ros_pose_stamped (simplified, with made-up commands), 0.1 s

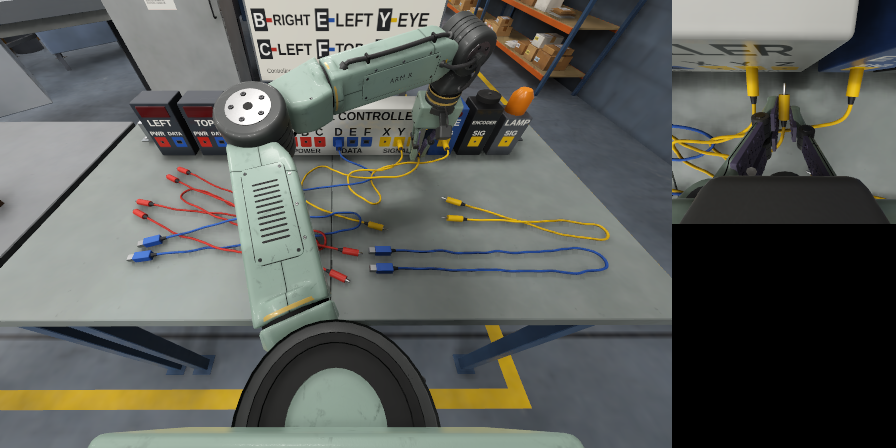R 764 -210 58, 22 0 -97, 0 -100 0, 13. Base. Head 0 52. Camera 231 0 427, 62 0 -78, 0 -100 0
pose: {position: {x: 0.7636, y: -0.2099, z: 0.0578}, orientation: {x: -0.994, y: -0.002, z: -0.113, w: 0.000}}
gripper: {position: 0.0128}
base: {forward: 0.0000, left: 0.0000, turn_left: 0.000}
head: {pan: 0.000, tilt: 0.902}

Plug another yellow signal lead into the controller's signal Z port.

pose: {position: {x: 0.7706, y: -0.2099, z: 0.0578}, orientation: {x: -0.994, y: -0.002, z: -0.112, w: 0.000}}
gripper: {position: 0.0002}
base: {forward: -0.0001, left: 0.0000, turn_left: 0.000}
